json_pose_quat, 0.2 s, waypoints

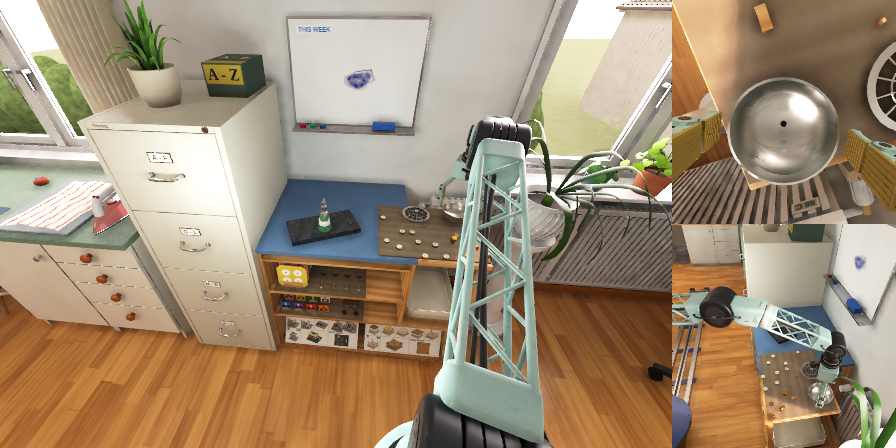R 662 -888 65, 0 0 -100, 91 43 0, 145. Base. Camera 53 164 816, 66 -42 -62, -54 -84 0
{"arm": {"position": [0.662, -0.888, 0.065], "rotation": [0.001, -0.536, -0.844, -0.002], "gripper": 0.145}, "base": [0.000, 0.000, 0.000]}

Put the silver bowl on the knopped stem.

{"arm": {"position": [0.663, -0.888, 0.058], "rotation": [0.000, -0.536, -0.844, -0.001]}}
